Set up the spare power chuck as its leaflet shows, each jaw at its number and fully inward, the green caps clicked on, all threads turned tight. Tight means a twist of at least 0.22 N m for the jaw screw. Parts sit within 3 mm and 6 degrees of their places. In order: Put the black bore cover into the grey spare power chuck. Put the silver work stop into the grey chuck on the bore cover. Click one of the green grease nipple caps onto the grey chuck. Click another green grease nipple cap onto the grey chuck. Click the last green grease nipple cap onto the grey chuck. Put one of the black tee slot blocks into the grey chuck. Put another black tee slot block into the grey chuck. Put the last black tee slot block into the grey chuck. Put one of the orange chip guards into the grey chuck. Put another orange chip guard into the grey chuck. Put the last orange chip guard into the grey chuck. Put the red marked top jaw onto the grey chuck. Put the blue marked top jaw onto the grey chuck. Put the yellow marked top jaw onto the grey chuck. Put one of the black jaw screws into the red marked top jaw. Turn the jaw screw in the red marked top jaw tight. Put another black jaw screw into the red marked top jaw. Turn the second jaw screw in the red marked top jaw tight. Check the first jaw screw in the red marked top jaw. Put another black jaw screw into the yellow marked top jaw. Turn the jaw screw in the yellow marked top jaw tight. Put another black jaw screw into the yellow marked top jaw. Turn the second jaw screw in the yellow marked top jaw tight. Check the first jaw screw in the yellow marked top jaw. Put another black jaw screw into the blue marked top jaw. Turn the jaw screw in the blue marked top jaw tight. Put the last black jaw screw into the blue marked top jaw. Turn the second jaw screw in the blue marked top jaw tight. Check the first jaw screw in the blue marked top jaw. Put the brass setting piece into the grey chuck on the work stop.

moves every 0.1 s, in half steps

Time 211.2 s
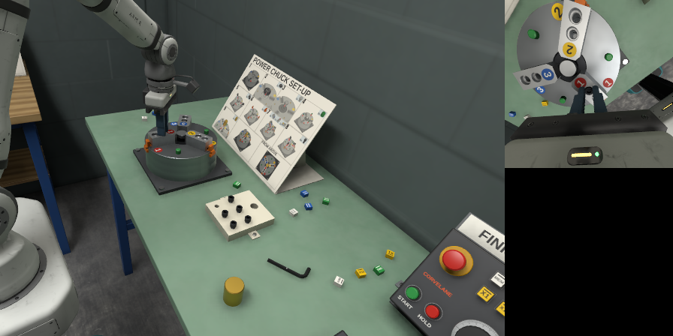C534 R452620458500600500487500401014e418509390

R501500498500514500500
R501500498500512500500
R501502498500514500500
R500500500500498500500
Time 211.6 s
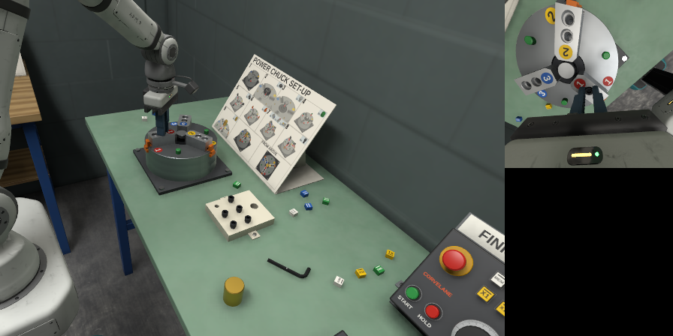C534 R452620458500600500478500402014e418509390

hold
hold
hold
hold
R500500500500514500500
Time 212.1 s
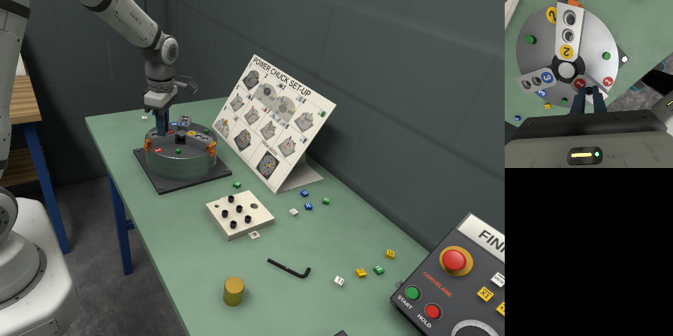C534 R452620458500600500481500402013e418509390

R500500500500524500500
R500500500500520500500
hold
hold
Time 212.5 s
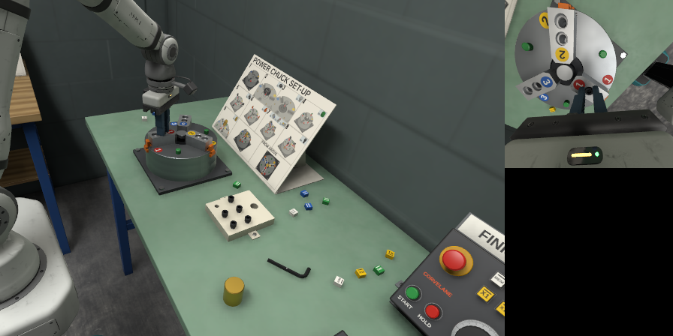C534 R452620458500600500471500404014e418509390

R500500500500502500510
R500500500500502500508
hold
hold
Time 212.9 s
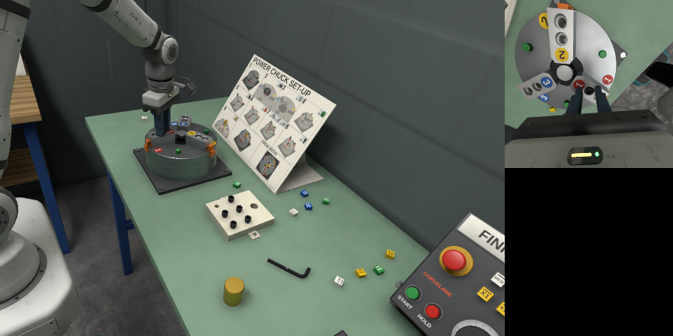C534 R452620458500600500470500405022e418509390

hold
hold
R502476497500494500508
R512454491500484500500
R538458471501464498500
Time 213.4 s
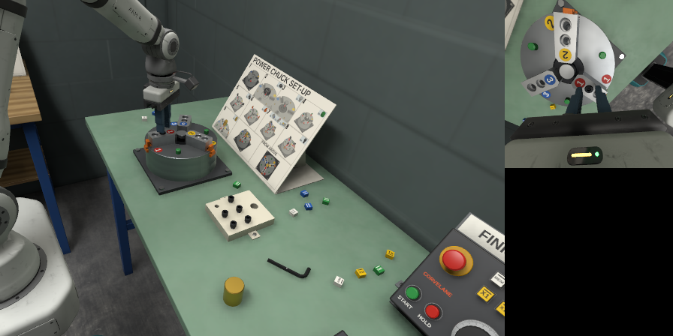C534 R453615457500600500475500403028e417508387

R565480452500444500500
R582500440500428500500
R588510437500418500500
R588516437498410499500
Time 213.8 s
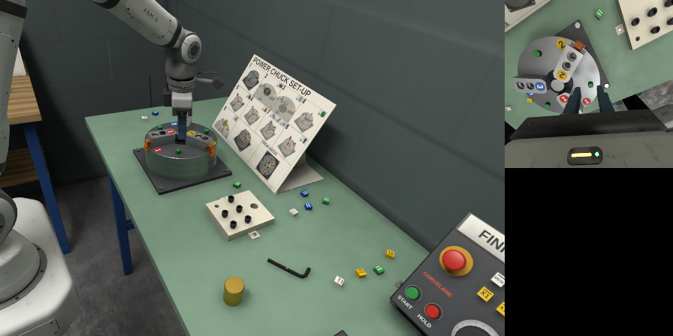C534 R469614446500600501525501403030e422507382

R589518438498404499500
R588516437498402499500
R586516435500404497500
R585524437500408497500
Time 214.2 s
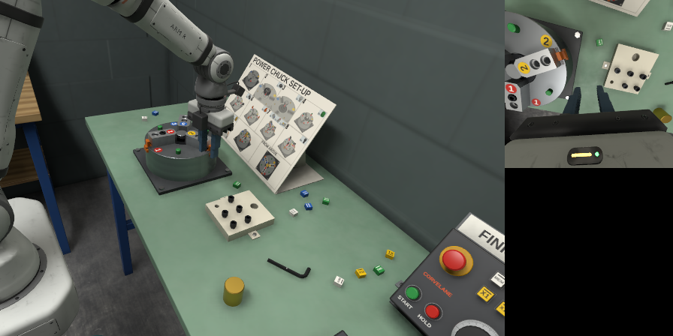C534 R488618432500600500583500444030e430509379

R581534442498414499500
R566554455498428499500
R543570471498442499500
R520566485498462499500
